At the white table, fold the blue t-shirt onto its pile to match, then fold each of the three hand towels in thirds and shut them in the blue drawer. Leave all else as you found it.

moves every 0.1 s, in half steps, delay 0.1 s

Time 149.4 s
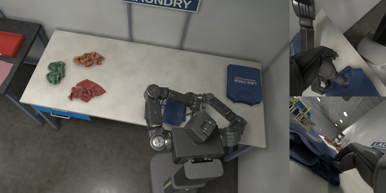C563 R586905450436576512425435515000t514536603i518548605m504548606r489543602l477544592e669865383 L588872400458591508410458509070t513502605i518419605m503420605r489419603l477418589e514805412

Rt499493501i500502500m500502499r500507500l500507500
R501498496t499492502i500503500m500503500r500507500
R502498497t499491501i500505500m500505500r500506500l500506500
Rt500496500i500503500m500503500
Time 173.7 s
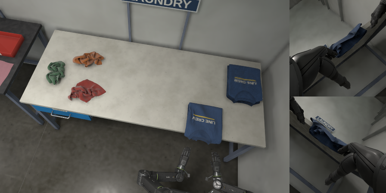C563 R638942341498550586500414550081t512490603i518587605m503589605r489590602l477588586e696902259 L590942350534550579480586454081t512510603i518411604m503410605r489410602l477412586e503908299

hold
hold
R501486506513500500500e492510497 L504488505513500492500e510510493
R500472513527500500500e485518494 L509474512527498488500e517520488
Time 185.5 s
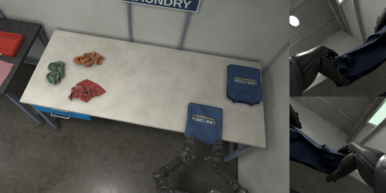C563 R643921369498486599500401486078t512494604i518585605m503585605r490585602l477585588e673915270 L600921376538485591506599514079t512506604i518415605m503415605r489415602l477415587e532917300

R498506499e484504508 L500506500504500498500e518504496
R499504504 L499506504e519502502
R500502510 L503502510
R504500515 L502500514
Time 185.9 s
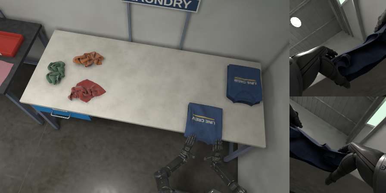C563 R643923369498483599500401483081t512490603i518589604m503589605r489590602l477585587e670916271 L600922377538482591507598516081t512510603i518411604m503410605r489410602l477415587e535918300

R504496515502500501500 L504496515
R503486510 L502488511
R501474506 L501474506
R500466500 L499466502
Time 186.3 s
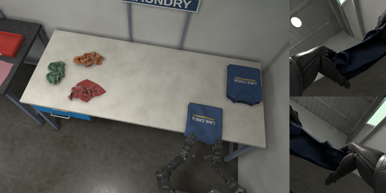C563 R643922371498483599500401483081t512489603i518589604m503589605r489590602l477585587e669916273 L601922379538482591507598516081t512510603i518411604m503410605r489410602l477415587e536917301

R498462499 L498462499
R500464497 L498462499
R500466497 L498466496
R499474492 L498474489
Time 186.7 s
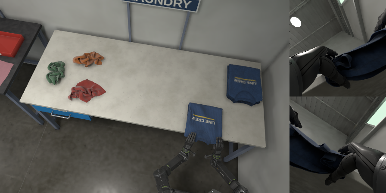C563 R643917372498483599501401483081t512489603i518589604m503589605r489590602l477585587e672915272 L601917379538482591507598516081t512510603i518411604m503410605r489410602l477415587e533917301

R495482484 L496482482
R494490478 L495490476
R495494474 L494494475
R495496474 L494498475
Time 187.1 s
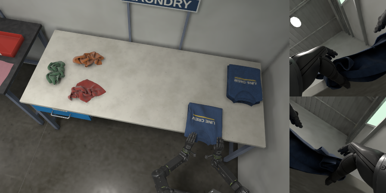C563 R643914370498483599501401483081t512489603i518589604m503589605r489590602l477585587e674915270 L601914377538483591507598516081t512510603i518411604m503410605r489410602l477415587e529917300

R496496475500500500500 L495498476
R496490482498500499500 L497490480499500502500
R498482489497500500500 L498482489
R499472494497500500500 L499472494
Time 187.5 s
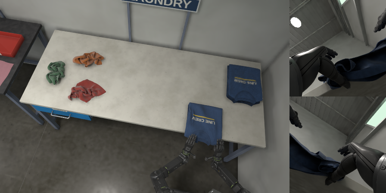C563 R642914366498483599500401483081t512489603i518589604m503589605r489590602l477585587e676915267 L600913374538483591507598516081t512510603i518411604m503410605r489410602l477415587e527918298

R500472497 L498470496
R500478497 L500476497500500500500
hold
L498494499
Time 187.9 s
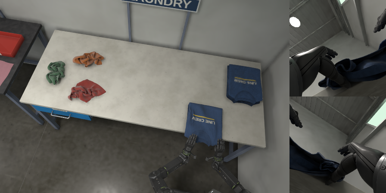C563 R642910366498485599500401485081t512489603i518589604m503589605r489590602l477585587e679914265 L600909373538484591506599515081t512510603i518411604m503410605r489410602l477415587e525917298

R498496499
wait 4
L500500500
hold
L500500500
L500500500
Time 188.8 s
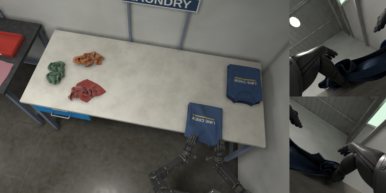C563 R642909366498485599501401485081t512489603i518589604m503589605r489590602l477585587e679914265 L600909373538484591506599515081t512510603i518411604m503410605r489410602l477415587e524917298

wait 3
Rt500503501i500498501r500495500l499500500 Lt500497501i500501501m500501500r500505500l499500500
R500500500498500499500t500511503i500494502m500497501r500493500l499499501 L498500499497500500500t500489503i499506502m500503501r500506500l499501501
Rt500504501i500496501m500495500r500496500l499500500 L500500500t500496501i500504501m500505500r500504500l499500500
R500500500496500499500t500507502i500496501m500497500r500496500l500499501 L500500500496500502500t500493501i500506501m500503500r500505500l500502501
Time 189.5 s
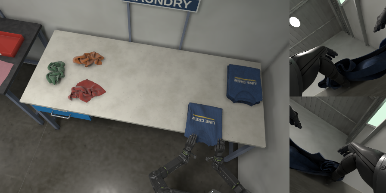C563 R642909366498485599500401485081t513493604i518586605m503589606r490585602l477583588e679914265 L600909374538484591506599515081t513507604i518413605m503411606r489414603l477416588e525917298

R500500500t500499499i500502499m500500499r500498500l500499500 L500500500t500501499i500499499m500500499r500501500l500501501
Rt500502500i500501499m500496500r500496500l500497501 L500500500496500502500t500498500i500499499m500504500r500504500l500502501
R500502500497500500500t500501499i500502499 Lt500499499i500497498m500505500l500502501
R500502500497500500500t500503500i500499499m500495500r500496500l500499501 L498500499t500496500i500500499m500505500r500504500l500503501
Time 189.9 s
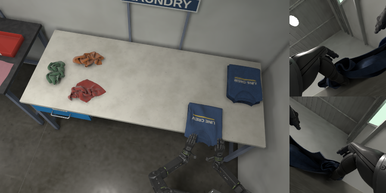C563 R642909366498487599500401487073t513497605i518581607m503585605r490582602l477580590e679914265 L600909374538486591505599513073t513503605i517420607m503415605r489418603l477418589e524917298

R500500500496500499500t500503500i500498499m500495500 L498500499497500500500i500502498m500505500r500503500
R498500499t500504500i500497498m500495500r500496500l500498501 Lt500497500i500496499m500501500r500501500l500501500
R498500499497500500500i500507498m500495500r500497500 L500500500496500502500t500487501i500499500m500503500r500501500
R500500500497500500500t500503500i500512497m500495500r500495500l500497501 L500502500t500496500i500498499m500505500r500504500l500504502
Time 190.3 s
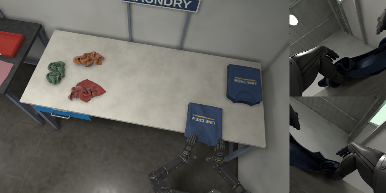C563 R642910366498489599500401489064t513501605i517576608m503578605r490577602l477578590e679914265 L600910374538488592505599511065t513499605i517422607m503421605r489422602l477421590e524918298

R500500500497500500500t500503500m500496500l500497501 L500502500496500502500t499498500i500506499
R500500500496500499500t500503500m500495500r500495500l500496500 Lt499500499m500505500r500504500l500507501
Rt499503500m500496500 L500500500m500505500r500504500
R500500500t499503500m500495500r500496500l500496500 L500500500497500500500t500497500i500506499m500505500r500504500l500504500
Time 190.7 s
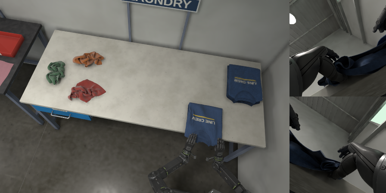C563 R642910366498490600500400490063t513504605i518587605m503572605r490572602l477573592e680914264 L600910374538490592504599509056t513494605i517425606m503426605r489426602l477426592e523918297

R500500500497500500500t500503500r500497500 Lt500496500i500503500m500505500r500505500l500502500
R500500500497500500500t500506500m500495500r500495500l500496500 L500500500496500502500t500496500i500504500m500505500r500505500l500504500
R500500500496500499500t500503500 Lt500496500i500504500m500505500r500505500
Rt500505500m500495500r500495500l500496500 L498500499496500502500t500496500i500506500m500505500r500505500l500504500
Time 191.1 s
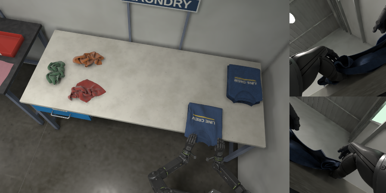C563 R642910367498492600500400492057t513508605i518588605m503567605r490567602l477569592e680914264 L600910375538491592504600508047t513490605i517429606m504432605r489432602l477431592e523918297

R500500500497500500500l499497500 L498500499t500496500m500504500r500504500l500503500
R500500500497500500500t500506500m500495500r500496500l500495500 Lt500496500i500505500m500505500r500505500l500505500
R500500500497500500500t500503500m500497500r500497500l500496500 L500500500499500502500t500496500i500506500
R498500499496500499500t500504500m500496500r500495500l500495500 L500500500498500503500t500496500i500506500m500505500r500505500l500505500
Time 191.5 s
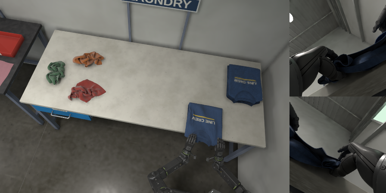C563 R642911367498494600500400494049t513513605i518588605m503562605r490562602l477564592e680914264 L600911375539493592503600506036t513486605i517435606m504438605r489437603l477436592e523918297

R498500499t500504500m500497500 L500500500496500502500t500495500i500505500m500503500l500503500
R498500499t500504500m500495500r500495500l500496500 L500500500t500495500i500506500m500504500r500505500l500504500
R500500500497500500500t499505500l500497500 L500500500497500500500t500495500
R500500500497500500500t499505500m500495500r500496500l500495500 L499500502497500500500t500495500i500505500m500505500r500505500l500505500
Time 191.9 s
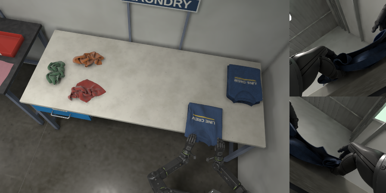C563 R642911367498496600500400496041t513518605i518588605m503556606r490556602l477558592e680914263 L600911375539495592502600504024t513480605i517444606m504444605r489444603l477442592e522918297

R500500500497500500500t500505499 Lt500495500
R500500500497500500500t500505499m500495499r500495500l500495500 L500500500496500502500t500494499i500505499m500502500r500505500l500505500
R500500500496500499500t500504500m500494500r500494500l500495500 L500500500t501483494i500511496m500505498r500507500l500507500
Rr500494500l500495500 Lt502474489i500515494m500508497
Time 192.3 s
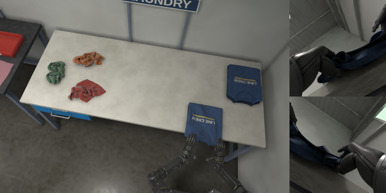C563 R642911367498498600500400498034t513523604i518588605m503552605r490552602l477554592e681914263 L600911375539497592501600503015t513475605i517448606m504447605r489448603l477446592e522918297

R500500500496500499500t500503500m500495500r500494500l500495500 L498500499497500500500t503475489i500513495
Rt500505500m500494500r500494500l500495500 L498500499497500500500
R498500499m500494500r500494500l500495500 Li498513495m500506498r500503499l500502500
Rt499505499m500494499r500494499l500494500 L498500499499500502500t502477489i498515495m500507498l500502500
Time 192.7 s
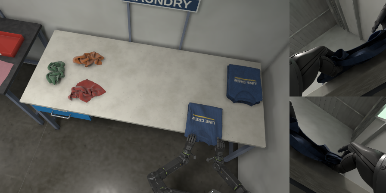C563 R643912368498500600500400500028t513526605i518588605m503546606r490545603l476547592e681914263 L600912376539499592501600501003t514467603i519452604m503451604r489453603l477452592e522918296

Rt499507499m500493499r500495499l501494500 Li498515494m500508497r500504499l500503500
Lt503476488i499516493
Rt501513496i500493502m501494497r500516500l499509501 Li499517493m501508497r501504500l500502500
Rt502525490i500486503m502491495l500518500
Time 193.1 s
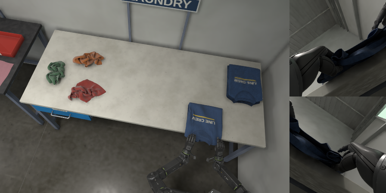C563 R642912368498500600500400500026t513527606i518588605m502543607r489540603l477541592e681914263 L600912376539499592500600501003t513468603i517452605m503452605r489455603l477455592e522918296

Rt503532484i500481503m502488493 Lt503475488
Rl501508499 Lm500508497r500503499l500501500
Rt501523487 Lt503474487r500503499
Rt500517490m501483491 Li500518492l500501500
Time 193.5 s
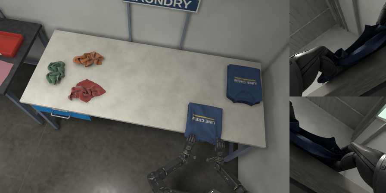C563 R642912368498500600500400500005t516541601i517570608m504548609r489556603l477558592e681914263 L600912376539500592500600500003t513468603i517453605m503452605r489456603l476456592e522918296

Lm501508496r500504499
hold
Rt499513493 Li502518493
hold
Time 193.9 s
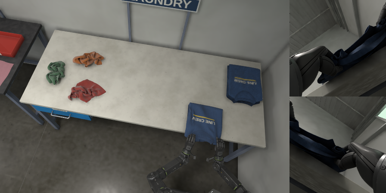C563 R642912368498500600500400500000t518545599i517569608m501546608r489556603l477558592e681914263 L600912376539500592500600501002t513468603i514453605m503453605r488457603l476457592e522918296

hold
Ri500497500 Lt502473487m501509496l500501500
hold
hold
R500490500499500502500 L500490500i497518492
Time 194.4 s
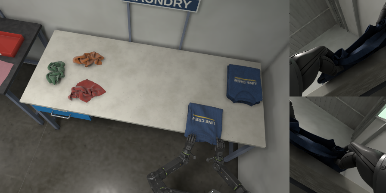C563 R642912368498500600500400500000t518546599i517569608m500546608r489556603l477558592e681914263 L600912376539500592500600500003t515468604i519453606m504453605r488457604l476458592e522918296

R500480500497500500500 L500480500
R502474501 L500472503497500500500
R502470501497500500500 L502470501
R502468501497500500500 L499470502496500502500r501503499
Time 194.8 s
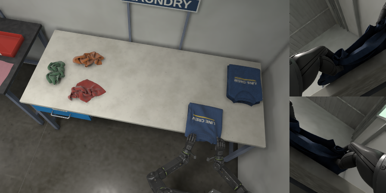C563 R642909368498501600500400501000t518546599i517570608m501545608r489556603l477558592e682914262 L600909376539500592500600500003t514468604i518453606m504453605r488457603l476458592e521918296

R500468503 L499468502
R499468502497500500500 L499468502
R500466503497500500500 L500466503497500500500e500502497
R503454512494500501500 L503454512494500501500
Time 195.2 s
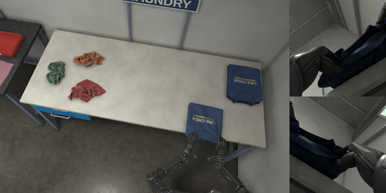C563 R643905369498503600500400503000t518546599i517570608m501544607r489556603l477558592e683913262 L600905377539502592499600498003t514468604i518453606m504453605r489458603l476458592e520917296

R506440522493500500500 L503440522492500504500
R506430529490500500500 L506428529489500504500t502472486
R508424533488500499500e499494514 L504424531489500504500
R506422532487500500500e497494518 L506422532489500504500
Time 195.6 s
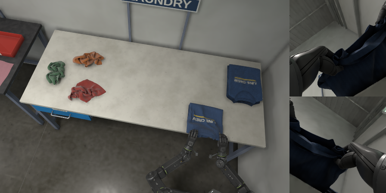C563 R643896373499508600500400508000t519546599i517570608m501544607r489556603l477558592e684912263 L601896380538507592497600493002t514468604i518453606m504453605r489458603l476458592e520917297

R506422532487500500500e495492524 L505422534489500504500
R506420532487500500500e497488530 L505420534489500504500
R508422533488498499500 L505422534489500504500
R508422533488498499500 L505420534491500506500
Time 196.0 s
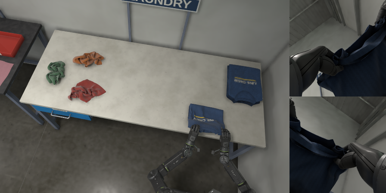C563 R645884378499515599500401515000t519546599i517570608m501544607r489556603l477558592e684910267 L602884386538514591495599487003t514468604i518453606m504453605r489458603l476458592e523916300

R508420533490500500500 L506420532489502504500
R508420533489500502500 L506420532489502504500
R508420533487500500500 L503422532489500504500
R508422533487500500500 L503422532488500506500e493438570
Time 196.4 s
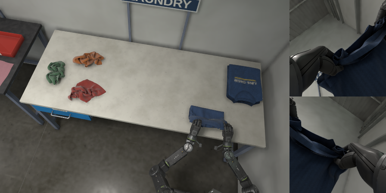C563 R646872384498521598500402521000t519546599i517570608m501544607r489556603l477558592e685906274 L603872392538521590492598481003t515468604i518453606m504453605r489458603l476458592e526912306

R508422533487500500500 L505422534488500506500e493430570
R508422533487500500500 L505422534488500506500e494426568
R509426532487500500500 L503426532489500504500e497430560
R506446522 L503446522l501501500
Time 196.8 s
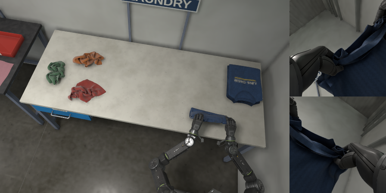C563 R647860390498528596500404528000t519546599i517570608m501544607r489556603l477558592e689896282 L604860398537527589489596475002t515468604i518453606m504453605r489458603l476458592e525902317

L500468510496500502500
R500486503 L499486502
hold
hold
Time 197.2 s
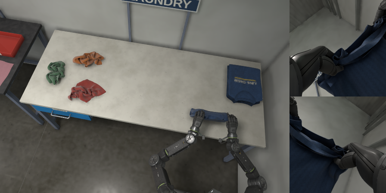C563 R648855392498531595499405531000t519546599i517570608m501544607r489556603l477558592e691889286 L604855400537530588488595472003t515468604i518453606m504453605r489458603l477459592e525896322

hold
hold
R500496497 L498496499
R500488497e502484501 L498488499e503488500
R500474497e502472501 L500476497e503476500
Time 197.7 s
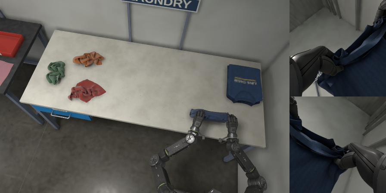C563 R648855392498531595499405531000t519546599i517570608m501544607r489556603l477558592e691889286 L604855400537530588488595472003t515468604i518453606m504453605r489458603l477459592e525896322

R500458497e502456501 L500460497e501460498
R501444496e500448503 L498446496e502448501
R500432497e501438506 L498432496e501438506
R500434497e499440504 L497432498e502438504
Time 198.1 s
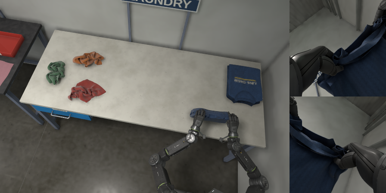C563 R648850392498531595499405531000t519546599i517570608m501543607r489556603l477558592e691883286 L604850400537530588488595472003t515468604i518453606m504453605r489458603l477459592e525891322

R500434497e499440504 L498434499e502438504
R500438497e499442502 L498438499e503442502
R500442497e499444502 L500442497e502444501
R500442497e499446502 L500444497e502444501
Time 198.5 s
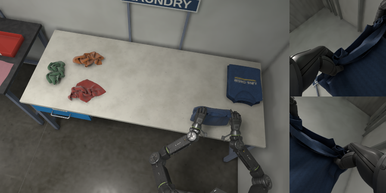C563 R648840392498531595499405531000t519546599i517570608m501543607r489556603l477558592e692874287 L604839400537530588488595472002t515468604i518453606m504453605r489458603l477459592e525881323

R500446497e497448500 L500446497e501446498
R500442497e496444502 L497442498e502444501
R500442497e498444503 L497442498e503444500
R500442497e498444503 L498442496e502444501
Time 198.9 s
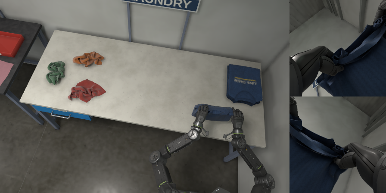C563 R648831392498531595499405531000t519546599i517570608m501543607r489556603l477558592e692865286 L604831400537530588488595472002t515468604i518453606m504453605r489458603l477459592e525872323

R500444497e499446502 L500444497e503446500
R500442497e498446503 L500442497e502444501
R500444497e496448502 L500446497e503446500
R498444496e496446502 L497446498e501446498
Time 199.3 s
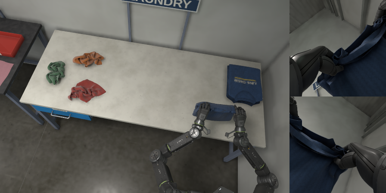C563 R648822392498531595499405531000t519546599i517570608m501543607r489556603l477558592e692856286 L604822400537530588488595472002t515468604i518453606m504453605r489458603l477459592e525863323

R498450496e496448499 L497450498e502448497
R498460496e496456499 L497458498e501454496
R500474497e496472499 L500474497
hold
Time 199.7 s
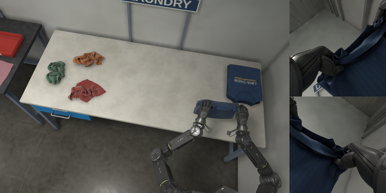C563 R648814392498531595499405531000t519546599i517570608m501543607r489556603l477558592e692848286 L604814400537530588488595472002t515468604i518453606m504453605r489458603l477459592e525855322

hold
hold
hold
hold
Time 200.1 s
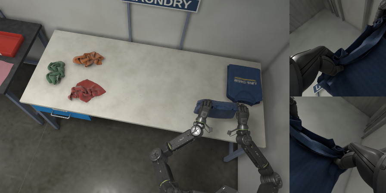C563 R648813392498531595500405531000t519546599i517570608m501543607r489556603l477558592e691846286 L604813400537530588488595472002t515468604i518453606m504453605r489458603l477459592e525853322

hold
hold
hold
hold
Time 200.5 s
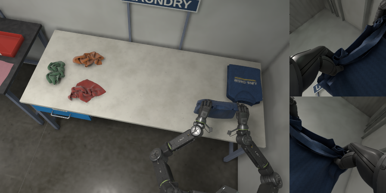C563 R648813392498531595499405531000t519546599i517570608m501543607r489556603l477558592e691846286 L604813400537530588488595472002t515468604i518453606m504453605r489458603l477459592e525853322

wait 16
B502500499
B506500498
L498498499 B513500497
B519500496
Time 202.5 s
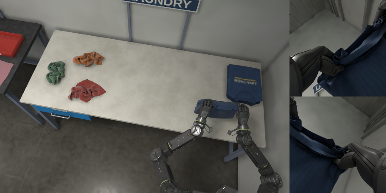C563 R648812393498531595500405531000t519546599i517570608m501543607r489556603l477558592e692846287 L605812401537530588488595472002t515468604i518453606m504453605r489458603l477459592e525853323

B525500495
B531500493
B537500492
B541500490
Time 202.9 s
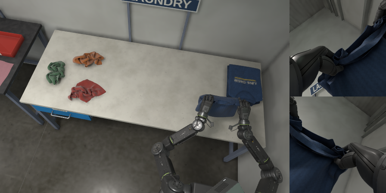C563 R652813402500531595500405531000t519546599i517570608m501543607r489556603l477558592e694846295 L609812410538530587488595472002t515468604i518453606m504453605r489458603l477459592e529853334

B545500489
B549500489
B553500488
B555500487
